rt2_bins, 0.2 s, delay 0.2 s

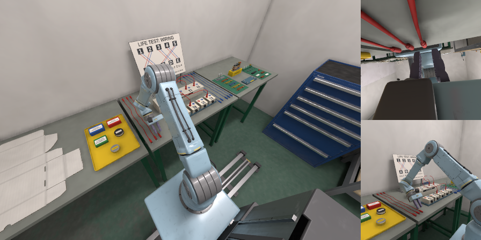R 459 -14 885, -71 0 -70, -1 -100 0, 21. Base. Camera 3 137 1497, 54 -40 -74, -60 -80 0

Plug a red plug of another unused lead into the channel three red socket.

0 124 128 123 128 128 128 182 128 128 128
